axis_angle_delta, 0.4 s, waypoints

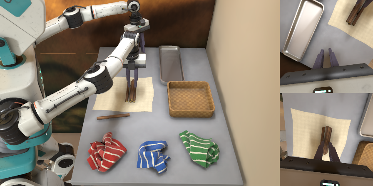R 538 59 59, 0 0 -100, 94 -34 0, 21. L 657 280 81, 10 -15 -98, -96 -27 -5, 21. Base. Camera 249 -898 938, 24 69 -68, 95 -32 0

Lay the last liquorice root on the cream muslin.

right position: -1.3 -1.4 1.3; rotation: -0.08 0.02 1.00 5.6; gripper: 2.4
left position: 0.0 0.0 0.0
